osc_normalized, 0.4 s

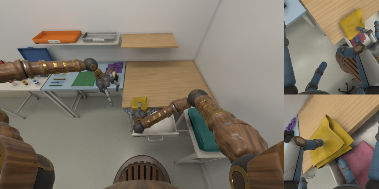R 609 23 794, 83 0 -55, -55 0 -83, 72, tips 0 -46 179, 146 0 157, 0 46 179, -144 0 159. L 662 245 988, 4 -26 -97, 19 -95 26, 50, tips 0 35 179, 146 0 157, -1 -35 179, -146 0 157. Base. Head 0 52. Camera 113 2 1658, 61 0 -79, 0 -100 0

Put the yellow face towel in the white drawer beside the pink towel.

[0.062, 0.000, 0.004, 0.000, 0.000, 0.000, 0.26, 0.000, 0.000, 0.000, 0.000, 0.000, 0.000, 0.000, 0.000, 0.000, 0.000, 0.000, 0.000, 0.000, 0.000, 0.000, 0.000, 0.000, 0.000, 0.48, 0.000, 0.000, 0.000, 0.000, 0.000, 0.000, 0.000, 0.000, 0.000, 0.000, 0.000, 0.000, 0.000, 0.000, 0.000, 0.000, 0.000]
